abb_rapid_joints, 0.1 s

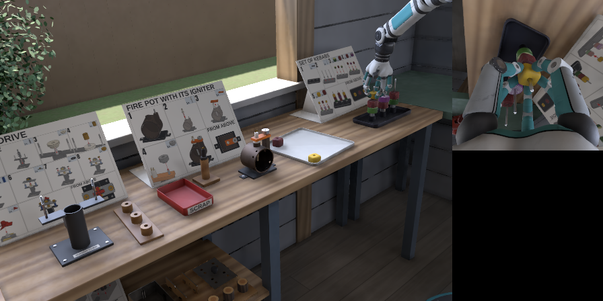R joints 39 50 74 2 46 5, 606 -435 134, 15 -9 -98, 69 -70 17, 32, tips 0 -24 146, 25 -8 147, 15 20 147, -13 18 146, -23 -8 147. Torso joints 731. Base. Camera 47 1325 665, 57 -72 -40, -80 -59 -7
MoveAbsJ [39.1,49.8,74.1,1.9,45.8,5.2], vmax, fine, tool0;
g_MoveTo 31.8;
Set_thumb [0.0,-24.5,146.3];
Set_index [24.7,-8.4,146.8];
Set_middle [15.3,19.9,147.0];
Set_ring [-12.5,18.1,146.4];
Set_little [-23.1,-7.7,147.0];
Set_torso [730.7];
Set_base [0.0,0.0,0.0];

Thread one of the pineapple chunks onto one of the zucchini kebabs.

MoveAbsJ [39.0,50.3,74.4,1.9,45.0,5.2], vmax, fine, tool0;
g_MoveTo 18.3;
Set_thumb [0.0,-25.5,146.3];
Set_index [23.7,-8.4,146.8];
Set_middle [15.3,18.9,147.0];
Set_ring [-11.5,18.1,146.4];
Set_little [-23.1,-6.7,147.0];
Set_base [0.1,0.0,0.0];
